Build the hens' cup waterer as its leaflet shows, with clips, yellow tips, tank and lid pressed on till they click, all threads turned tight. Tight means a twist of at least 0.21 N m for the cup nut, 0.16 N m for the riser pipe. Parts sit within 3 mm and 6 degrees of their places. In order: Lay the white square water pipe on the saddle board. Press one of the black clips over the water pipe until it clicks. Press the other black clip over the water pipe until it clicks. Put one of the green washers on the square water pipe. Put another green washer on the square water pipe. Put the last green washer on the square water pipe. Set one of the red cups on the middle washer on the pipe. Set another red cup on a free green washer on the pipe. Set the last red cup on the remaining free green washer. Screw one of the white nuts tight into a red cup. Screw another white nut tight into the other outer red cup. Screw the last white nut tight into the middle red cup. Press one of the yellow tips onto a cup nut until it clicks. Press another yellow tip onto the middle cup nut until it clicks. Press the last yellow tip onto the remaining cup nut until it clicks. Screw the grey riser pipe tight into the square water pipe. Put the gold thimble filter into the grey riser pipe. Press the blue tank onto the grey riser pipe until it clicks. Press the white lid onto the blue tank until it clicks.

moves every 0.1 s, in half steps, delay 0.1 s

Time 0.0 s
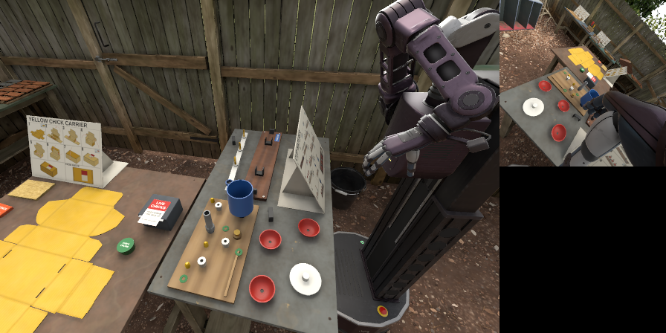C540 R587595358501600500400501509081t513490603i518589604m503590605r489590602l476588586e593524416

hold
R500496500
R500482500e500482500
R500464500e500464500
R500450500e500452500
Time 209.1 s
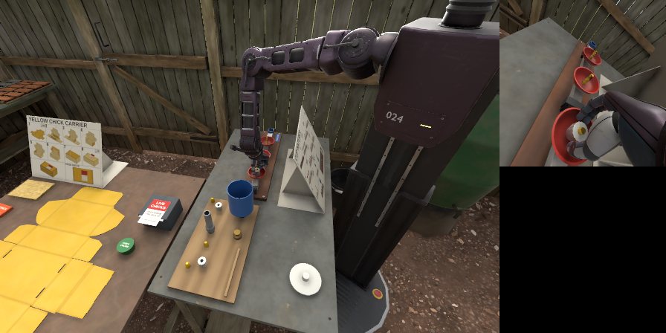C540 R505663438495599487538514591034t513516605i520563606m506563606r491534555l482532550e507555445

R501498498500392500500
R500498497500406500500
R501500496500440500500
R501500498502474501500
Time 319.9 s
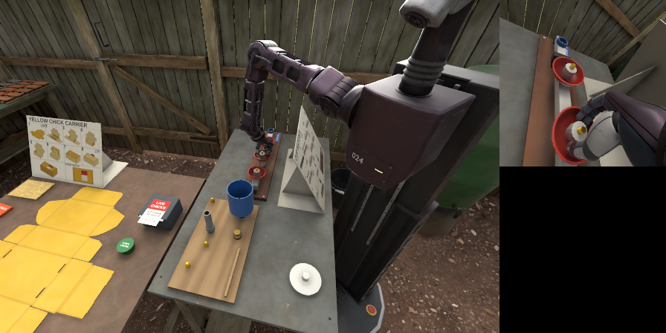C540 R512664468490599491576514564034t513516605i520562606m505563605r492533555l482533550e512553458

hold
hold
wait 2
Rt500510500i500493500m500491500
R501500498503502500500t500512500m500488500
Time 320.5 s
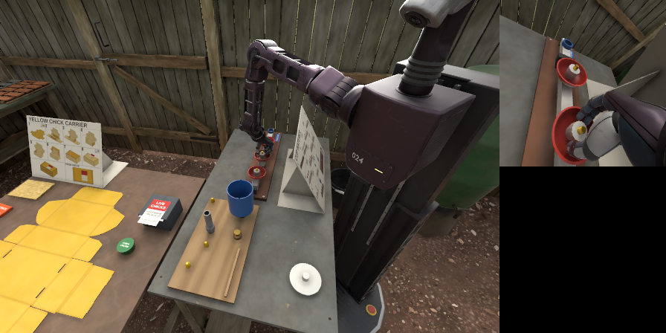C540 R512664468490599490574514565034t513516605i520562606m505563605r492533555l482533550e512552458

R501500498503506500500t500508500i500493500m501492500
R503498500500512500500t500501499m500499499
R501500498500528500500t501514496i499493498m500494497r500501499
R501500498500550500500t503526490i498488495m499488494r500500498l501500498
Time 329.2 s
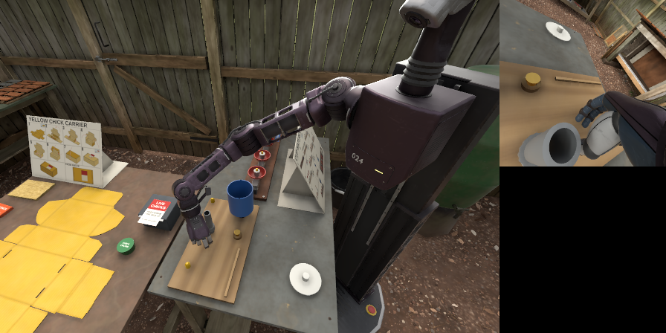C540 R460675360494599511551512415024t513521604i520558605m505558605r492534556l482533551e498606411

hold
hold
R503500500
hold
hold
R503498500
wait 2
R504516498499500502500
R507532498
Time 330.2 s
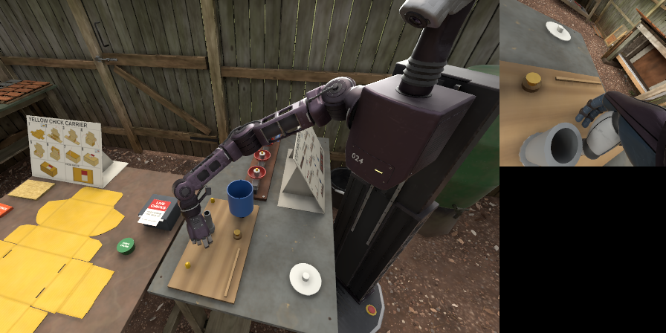C540 R460675360494599511551513415024t513521604i520558605m505558605r492534556l482533551e498606411

R508534496
R504522498
hold
hold
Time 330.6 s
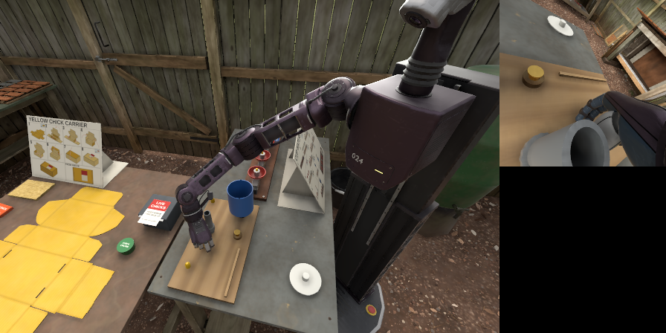C540 R461681360494599511551512415024t513521604i520558605m505558605r492534556l482533551e499609408

hold
R501498498500502500500t500504500i499496500m500496500
hold
Rt500504500i500496500m500496500
Rt500503500i500496500m500495500
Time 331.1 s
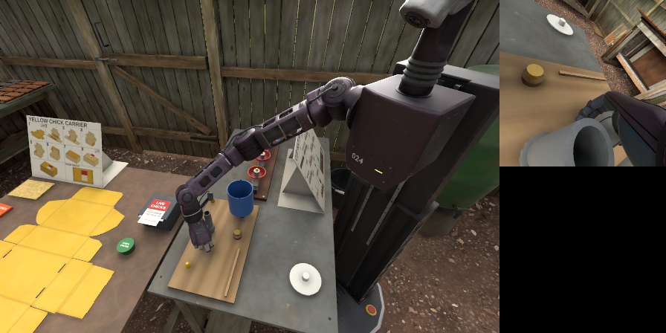C540 R461681360494599511550512414019t513524604i520555605m505555605r492534556l482533551e499609408

Rt500503500i500496500
Rt500503500i500496500m500495500
Rt500499500i500496500m500501500
Ri500496500
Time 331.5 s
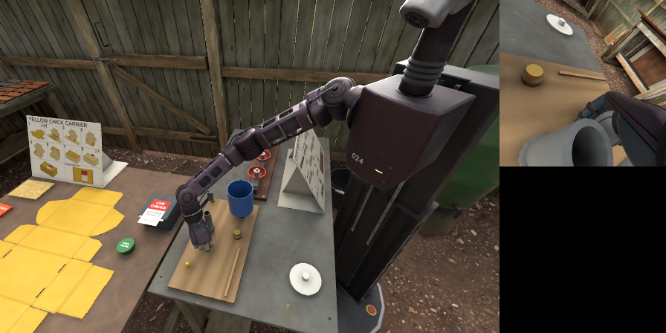C540 R461681360494599511550512414013t513526605i520550605m505552606r492534556l482533551e499609408

Ri500495500
Ri500495500
Ri500495500
Rt500505499i499499499m500497499r500500499l500500499
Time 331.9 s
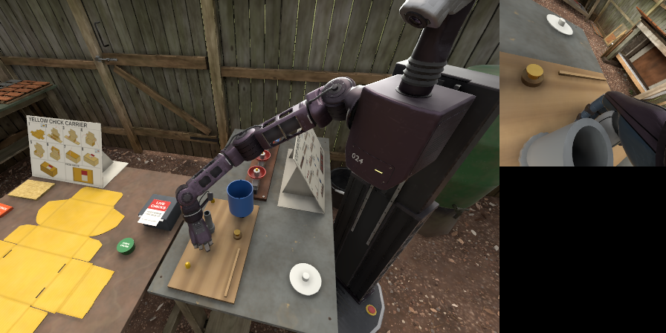C540 R461681360494599511550512414012t513525604i520545605m505553605r492534556l482533551e499609408

Rt500505500i500498500m500495500
Rm500495500
Rt500502499i500498499m500499499
Rt500507498i499496498m500498498r500500498l500501498
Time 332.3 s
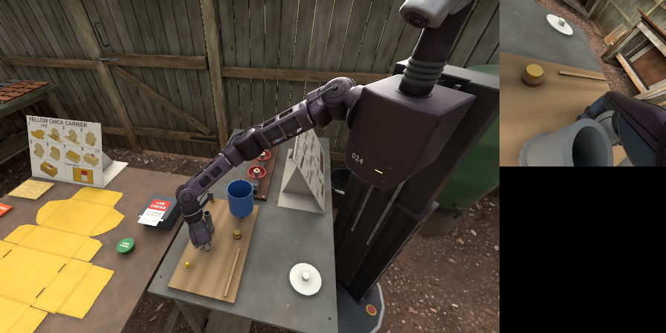C540 R461681360494599511550512414008t513527605i520543606m505551606r492534555l482533550e499609408

R502500501l501500498
Rt500507498i499497499m500495498r500500497l501500498
Rm500494498l501500498
Rr500500498
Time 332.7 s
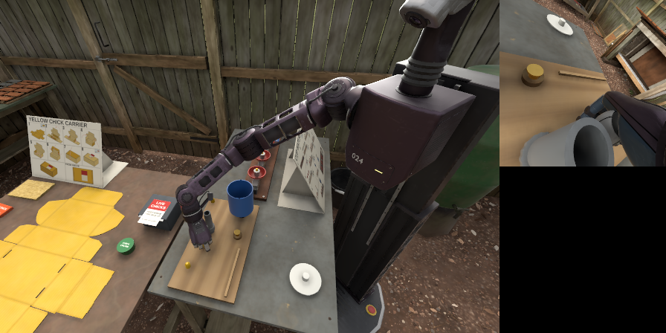C540 R461681360494599511550512414004t513529604i519539604m505552605r492534553l482533547e499609408

Ri500499500r500500498l500500498
Rr500500498l500500498
Rt500505499m500496499
Rt500502500m500499500r500500501l500500501
Rt500499500i500501500m500501500
Rt500497500i501505501m500503500
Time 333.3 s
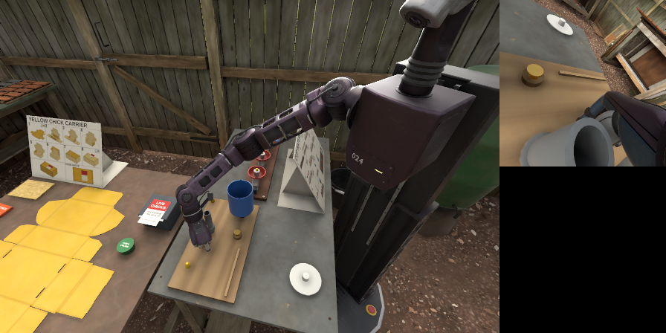C540 R461681360494599511550512414005t513528604i519539604m506552606r492533550l482533545e499609408

Rt500495500i500506500m500505500
Rt500491500i501518501m500509499r500500502l500500501
Rt499495500m500504499
Rm500501500l500500501
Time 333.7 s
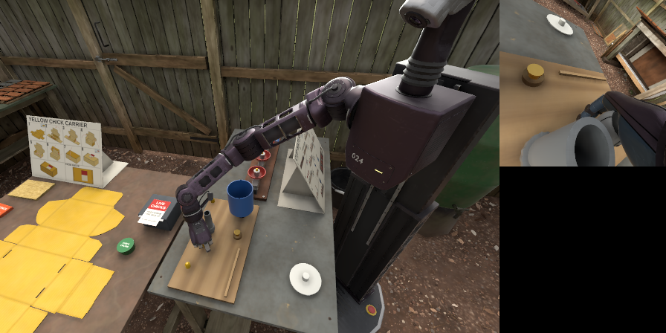C540 R461681360494599511550512414016t513523604i520546605m506557605r492533552l482533547e499609408

Rr500500502l500500501
Rl500500501
Rl500500501
Rr500500501l500500501
R500498497l500500501
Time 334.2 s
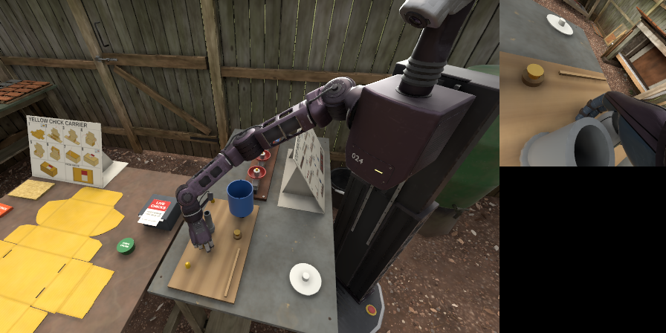C540 R461681360494599511550512414025t512520604i520558605m506558605r492533555l482533548e499609408

R495498496l501500502
R495498496
hold
hold
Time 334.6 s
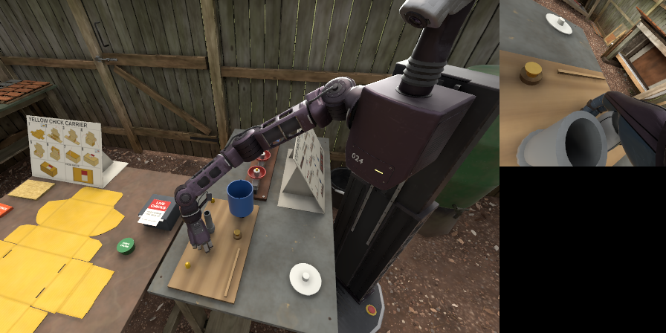C540 R459681359494599511550512414025t512520604i520558605m506558605r492533555l482533550e499609406

hold
Rt500504500i500494500m500495500
hold
R500498500t500504500i500494500m500495500
Rt500504500i499494500m500494500
Ri500494500m500495500
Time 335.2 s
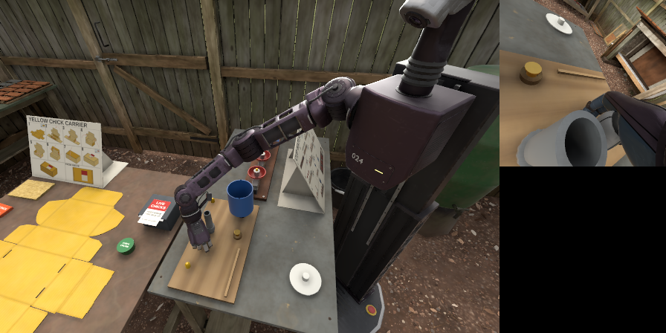C540 R459681360494599511550512414016t513524604i520552606m506554605r492533555l482533550e499609406

Rt500501500i500494500
Rt500499500i500493499m500500499
R503500500t500504499i499498499m500497499
Rt501510497i499498498m499495498r500501498l500500498
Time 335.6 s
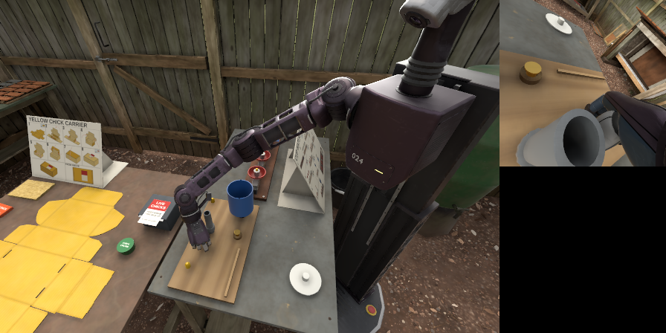C540 R459681359494599511550512414012t512524605i521546606m506551606r492533555l482533550e499609405

Rt501509498i499501500r500500497
Rl500500498
Ri500499500r500500498l500500498
Ri500497499r500500498l500500498
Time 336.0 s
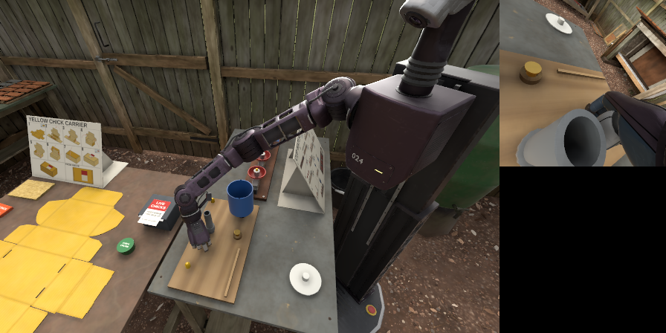C540 R459681359494599511550512414010t513526604i520547606m505550606r492533553l482533548e499609405

Rt499506498r500500498
Rt499507498l500500498
R503486500500502500500i499499499r500501498
R503464500500504500500m500495498l500501498
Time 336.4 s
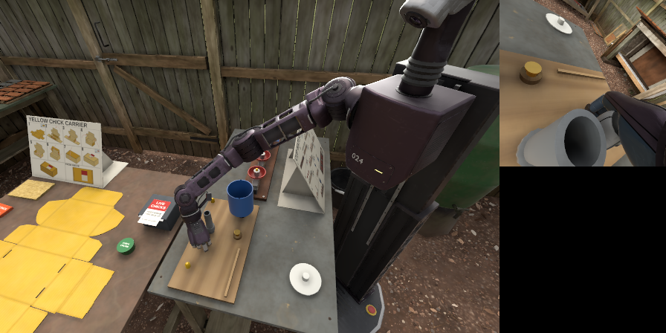C540 R459681359494599511550512414009t513526604i520545605m505550606r492533551l482533546e499609405

R502434501500510500500
R503404502500516500500r499501499e488460569
R506384505500524500500t499508498i500498500m500494498l500501499e489450577
R511374509500528500500t499509498r500501499e493446575
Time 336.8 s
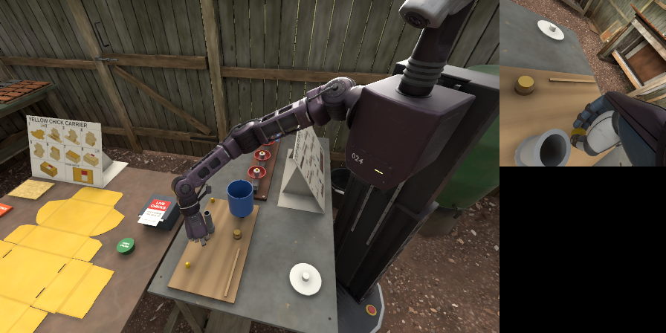C540 R459669360494599511544513411009t513526604i519546605m505550606r492534549l482534544e497604415

R516370515500532500500m500493497r500501499e497444573
R520372523498534499500r500501499l500500499e504442576
R529378535498536499500t500508498r500501499
R542386547498538499500
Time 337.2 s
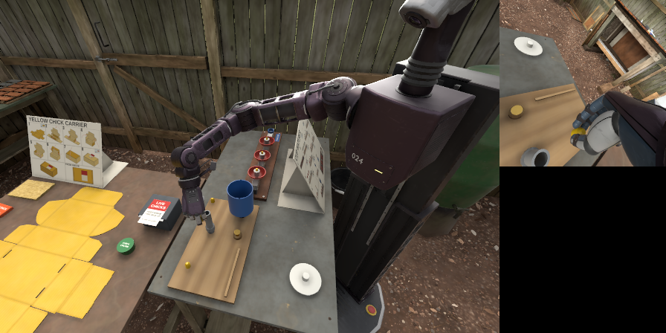C540 R462643363496599512524513404009t512527604i520546605m505551606r492536548l482535543e496593431

R557406564498536499500
R569430581498536499500
R576454594498534499500
R579468601498532499500
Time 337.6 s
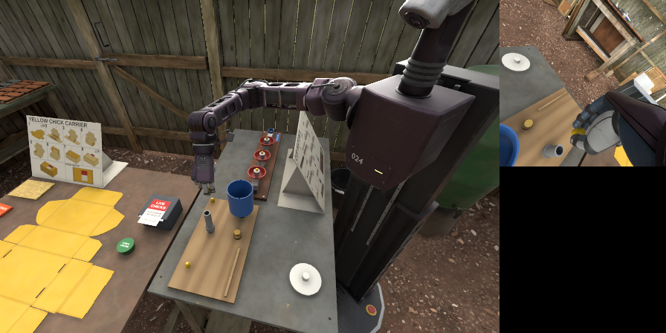C540 R472624376499599512498512401009t513527604i520546605m505551606r492536547l482535543e504581451

R579476604500530497500
R574478607500528497500
R569482611501526498500e629396562
R563484614501524498500e635410544
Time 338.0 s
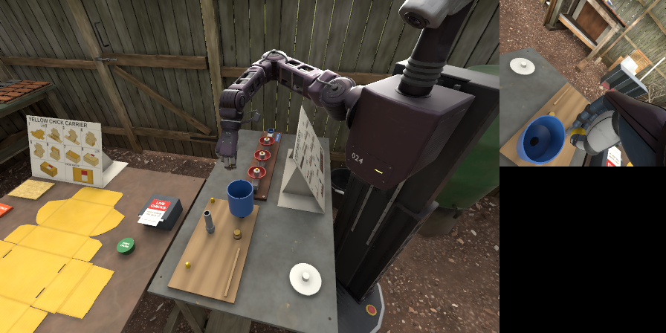C540 R488618397501599511477511403009t513527604i520546605m505551606r492536547l482535543e525561470

R556496614500522497500e631434530
R551512617500518497500e622454518
R542544606501516498500e590482511
R534578584502514497500e547506508
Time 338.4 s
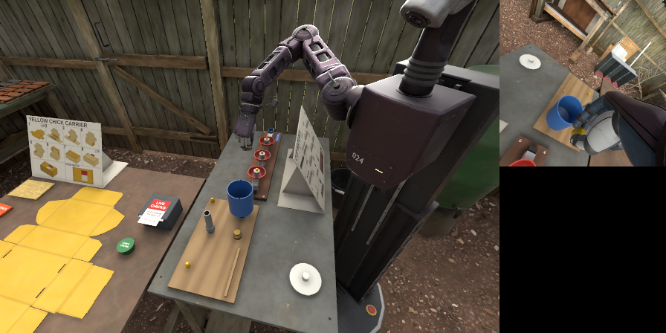C540 R500618421504599510462511408009t513527604i520546605m505551606r492536547l482535543e552546477

R522606560504512498500
R514618538503510500500
R507614520503510500500
R504596508
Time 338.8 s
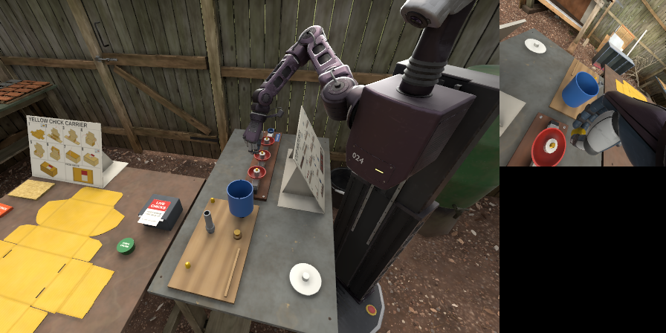C540 R506637435506599510454512412009t513527604i520546605m505551606r492536547l482535543e555550479

R503574502502504501500t499508497
R503550500
R501528498500502500500
R500512497
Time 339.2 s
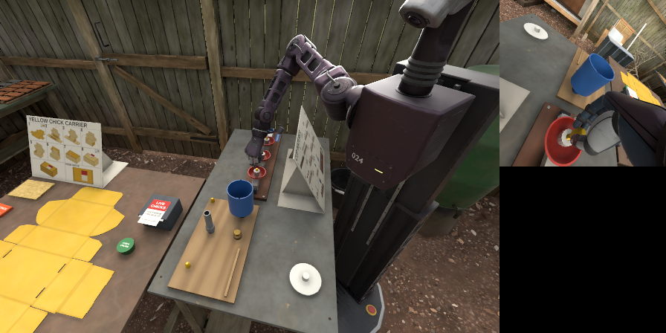C540 R506654436506599510451512414009t512527604i520546605m505551606r492536547l482535543e546556478

hold
hold
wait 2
R501500496
R499500494
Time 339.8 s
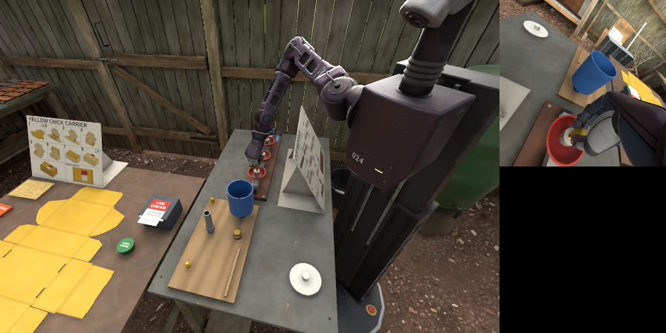C540 R506655436506599510451512414009t512527604i520546605m505551606r492536547l482535543e545557478

hold
hold
hold
R500500497t499513496i499496498m500489494
R500504497t500519494i498493497m500487493
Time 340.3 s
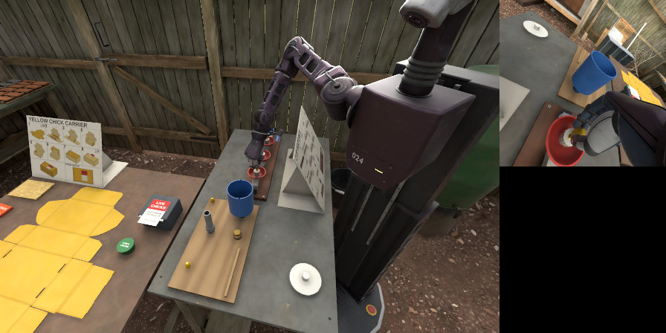C540 R506655436506599510451512414009t512527604i520545605m505551606r492536547l482535543e545557478

R501508498t501519493
R501510498t501520493i499495498
R500510497
R500508497
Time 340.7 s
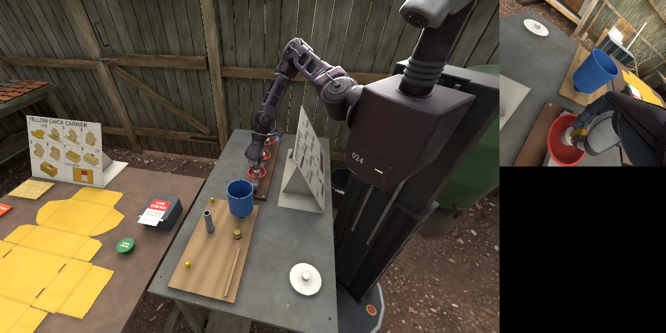C540 R506657437506599510451512414008t511527604i519544604m507550605r492536547l482535543e544558478

R501506496
R501506496
R501508496
R501508498
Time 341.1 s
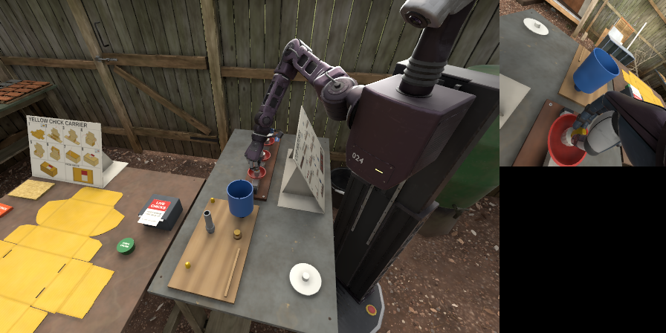C540 R506658436506599510451512414007t511527604i520544604m507550605r492536547l482535543e543558478

R501510498t503519493i499496499m497486494
R501510498
R500512497
R500512497
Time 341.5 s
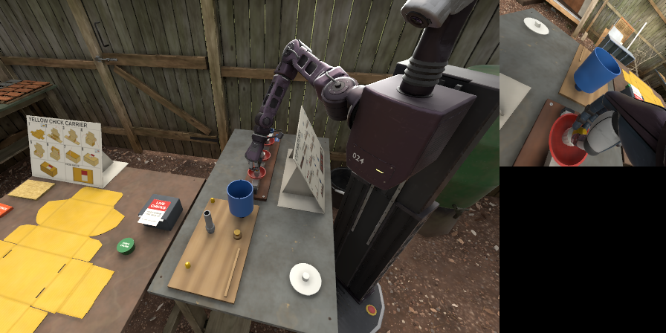C540 R506659436506599510451512414006t512528604i519543605m504550605r492536547l482535543e543559478

R501512498
R501512498
R500510497
Rt499518493i499496498m501487493
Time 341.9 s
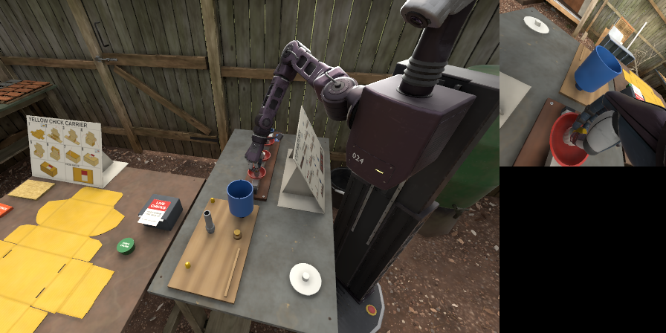C540 R506660436506599510451512414006t514528604i520543605m503549605r492536547l482535543e542560478

hold
hold
R500504497t498513496i499498499m502491496
R501502496t499504499i500499500m501497499
R501502496t500499500i500501500m500501500
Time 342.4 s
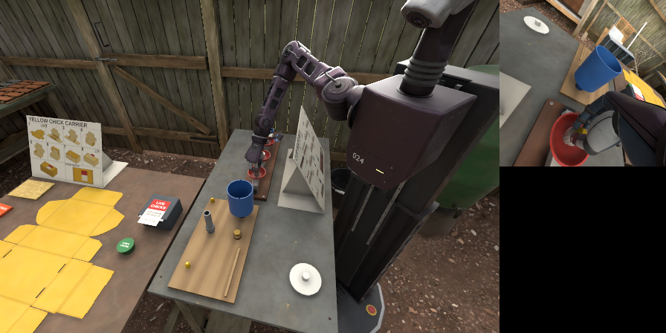C540 R506660436506599510451512414006t514528604i519543604m503549604r492536547l482535543e542560478

R501502496t500497500i500503500m498503500
Rt500495500i500507500m499505500
Rt499493500i501514500m500508500r500500503l501498502
Rt499495500i500512500m502505501r500498505l501498505
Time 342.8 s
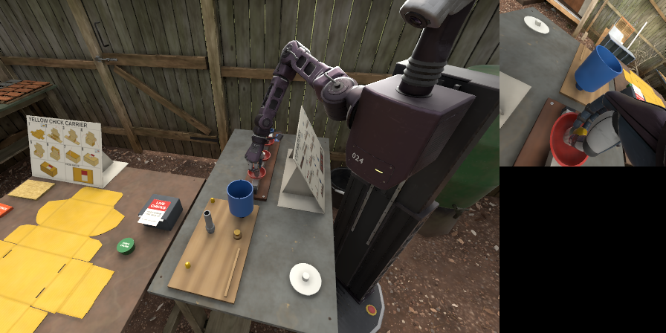C540 R506660436506599510451512414013t514524604i520547605m503552604r492536547l482535543e542560478

Rt499499501i500507501r500499503
Rr500498503l500500502
R501486496t499501500m501500500r500498503l500500501
R501464496l500500501
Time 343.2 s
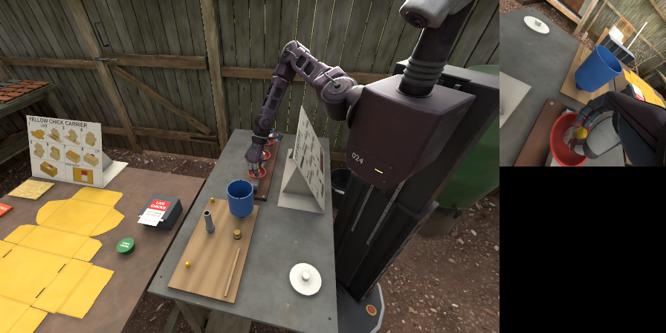C540 R506660436506599510451512414025t513520605i520558605m504557605r492535552l482533547e542559478

R496436492r500500502
R487412480499496502500l500500501
R469406458499494502500r500501501l500500502
R448422433497494500500
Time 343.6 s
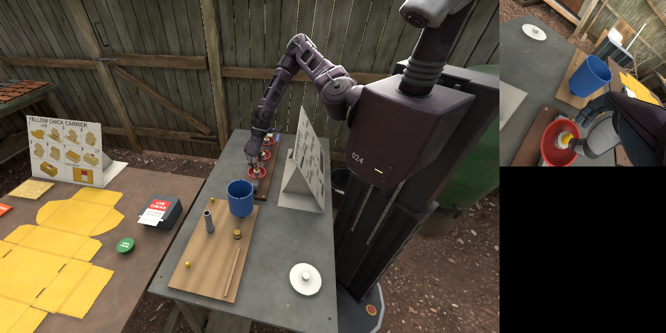C540 R505648435505599510451511413024t513521604i520558606m505557605r492533555l482533548e548553478

R432454412497492500500
R420482401497492500500
R417500395497492500500
R419508395496494502500
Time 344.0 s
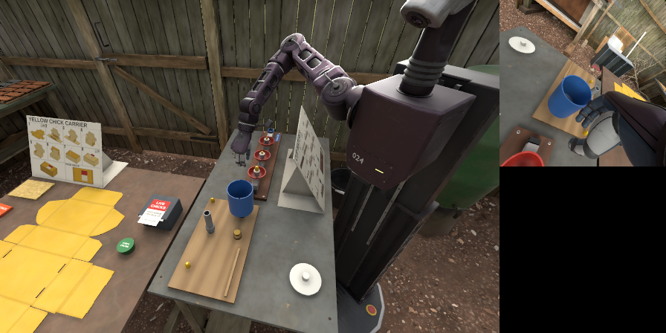C540 R492637419505599509456510411024t513521604i520558606m505557605r492534555l482533550e538555476

R422510395496494505500
R422510395496496505500
R423512393
R426512390496502502500e420562423
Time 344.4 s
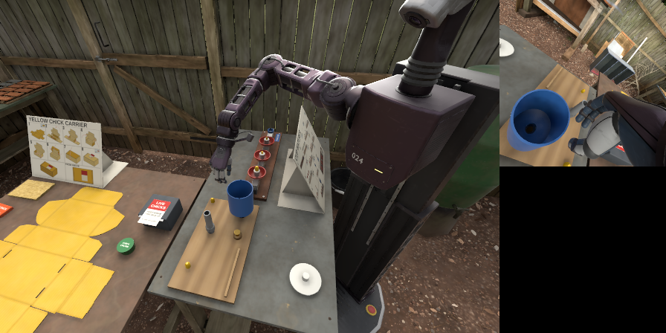C540 R476639398503600507460507409024t513521604i520558606m505557605r492534555l482533550e519570466

R430512388495506504500
R434512389496512505500
R441516386499518504500
R449518380498522503500
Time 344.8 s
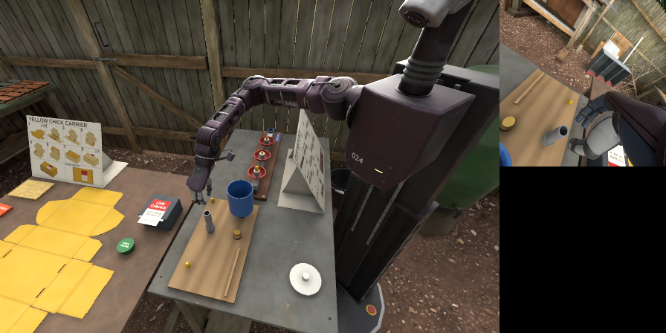C540 R461642375503600504456505410024t513521604i520558606m505557605r492534555l482533550e504582449

R458530381496526505500
R465548388498530506500
R473574404499532504500e483548398
R481596427498530503500
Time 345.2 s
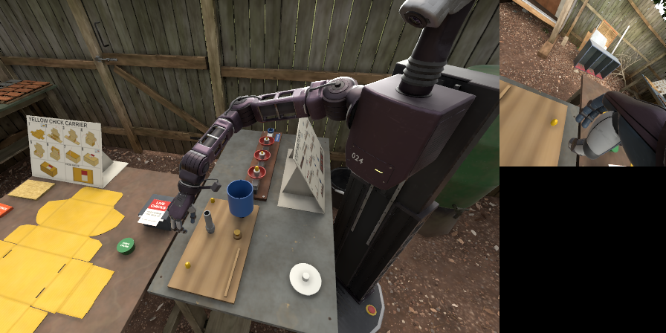C540 R451648351502600502441503420024t513521604i520558606m505557605r492534555l482533550e495591428

R488600453498526506500
R494594475499522504500
R499572492499516504500
R501552498
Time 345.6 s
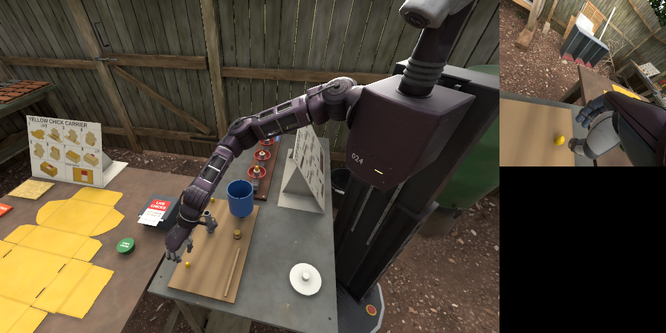C540 R448667340501600501426501432024t513521604i520558606m505557605r492534555l482533550e496602412

R502532501500504503500
R503514500
hold
hold
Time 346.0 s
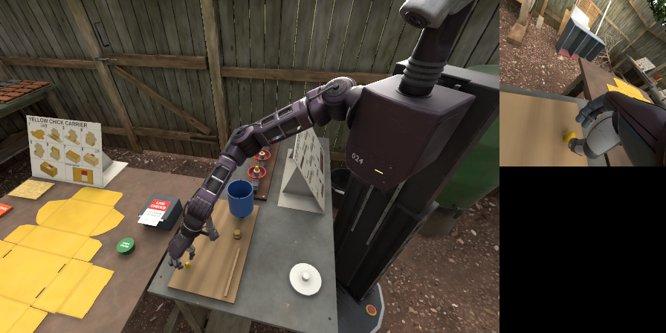C540 R448675340500600500423500436024t513521604i520558606m505557605r492534555l482533550e498606409

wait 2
R503498502
R505498504
R503498502
hold
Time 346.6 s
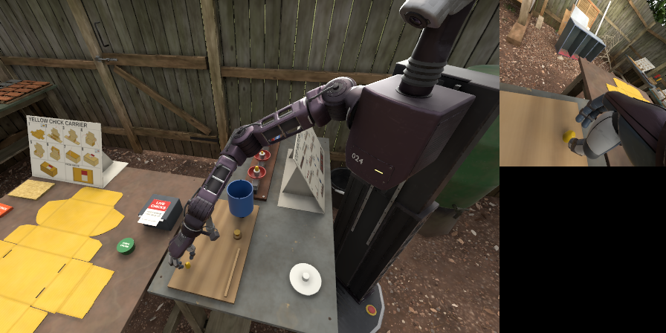C540 R448675340500600500424500436024t513521604i520558606m505557605r492534555l482533550e498606409

hold
hold
R503516500
R503532500
R504534498
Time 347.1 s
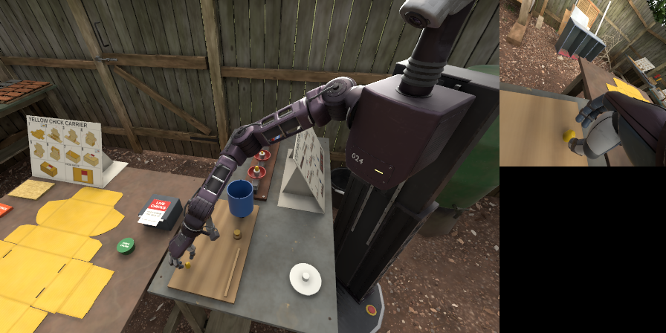C540 R448676340500600500424500436024t513521604i520558606m505557605r492534555l482533550e498607409

R504522498
hold
hold
hold
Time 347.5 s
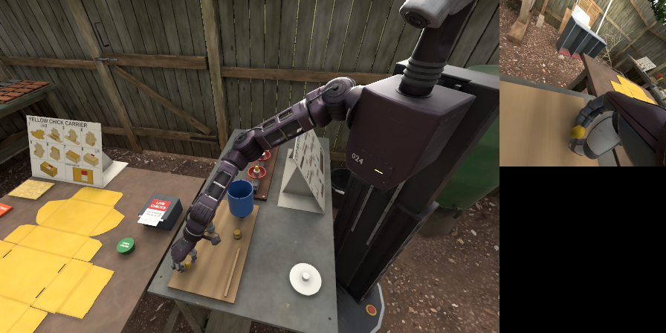C540 R448681340500600501424500436024t513521604i520558606m505557605r492534555l482533550e499609406

Rt500505500i500494500m500495500
hold
Ri500493500m500495500
Rt500504500i500493500m500495500
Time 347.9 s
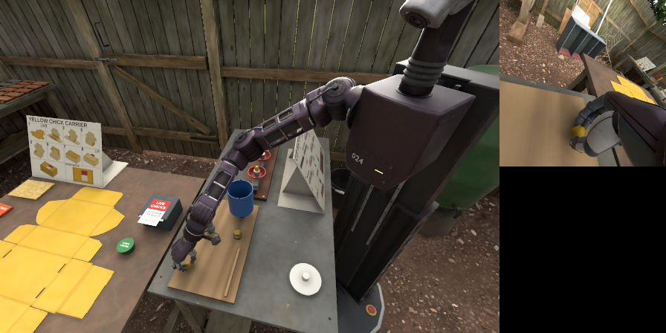C540 R448681340500600500424500436016t513525604i520553606m505553605r492534555l482533550e499609406

Rt500504500i500494500m500495500
Rt500499500i500493499m500499500
Rt500503499i500497499m500499499
Rt501509497i499497498m500497498r500500499l500500499
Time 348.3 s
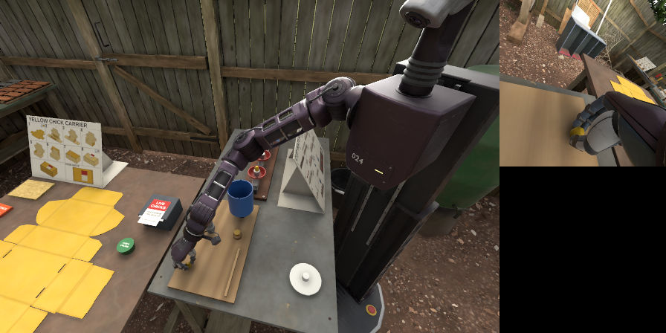C540 R448681340500600500424500436012t513524605i520547606m505551606r492534555l482533550e499609406

Rt501509498i499499499r500500497l501500498
Ri499497499
Rl501500498
Rm500496499r500500498l500500498
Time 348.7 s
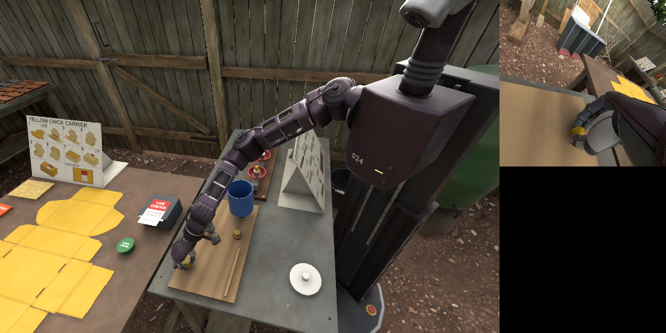C540 R448681340500600500424500436010t513526604i520548606m505551605r492534553l483533548e499609406

Rr500500498l500500498
R503486500
R502466501500498500500
R501436508500496500500r500501499l500501499
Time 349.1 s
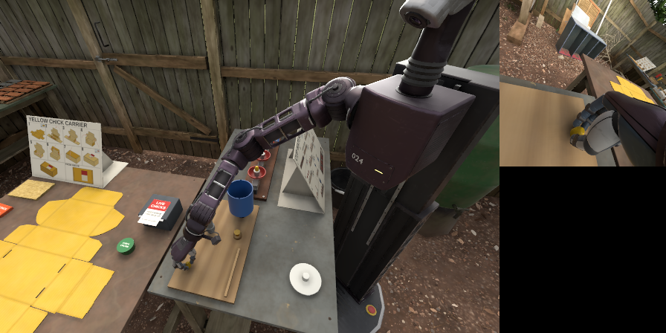C540 R448679340500600500424500435010t513526604i520547606m505551606r492534551l482533546e499609407

R504410518500492500500e480450553
R508400542499488502500e483440578
R512402567499486504500t501508498m500496498r499501499l500501499
R516416591499486504500t501509498i499495499m500495498r499501498
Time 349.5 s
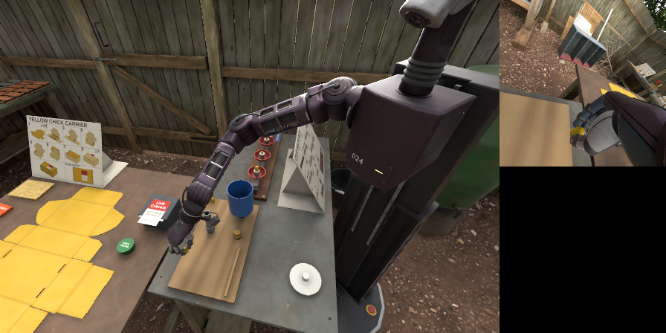C540 R449662346499600500428499431010t513526604i520547606m505551606r492535550l482534545e496600417

R518434607500486507500t501510497i499495498l500501498
R524454617500486507500r500501498
R532462618498488509500
R540466619497492510500
